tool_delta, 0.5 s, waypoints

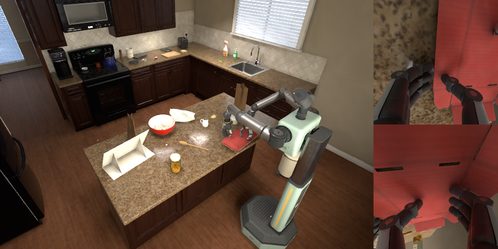R 574 1361 1662, -23 85 -48, 75 -16 -64, 51, tips 0 -35 145, 23 34 147, 0 34 147, -23 34 147. L 405 1369 1692, 10 99 -12, 67 -15 -72, 17, tips 0 19 145, 23 -15 146, 0 -15 146, -23 -16 146. Base. Camera 2303, 0 59 81, 100 0 0

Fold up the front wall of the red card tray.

R508498511499500501504t500496501i500499500m500501500r500500500 L499498510500500500514t500500500i500483504m500486503r500488503 B500500500
